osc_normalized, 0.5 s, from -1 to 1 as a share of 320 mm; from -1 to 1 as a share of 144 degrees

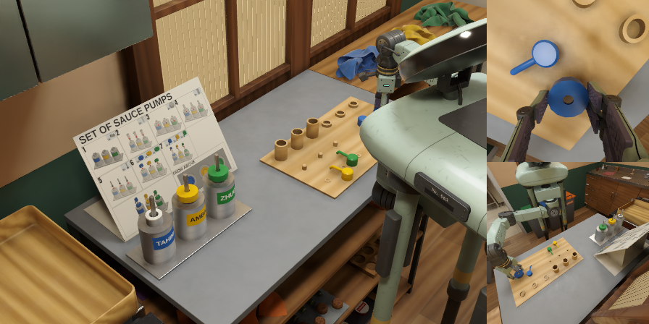R 673 -353 46, 0 -1 -100, 76 -65 0, 53. Base. Camera -475 836 1042, 69 -40 -60, -51 -86 -3

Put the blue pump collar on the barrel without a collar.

[-0.062, 0.323, 0.188, 0.003, 0.000, 0.111, 0.21, 0.000, 0.000, 0.000]
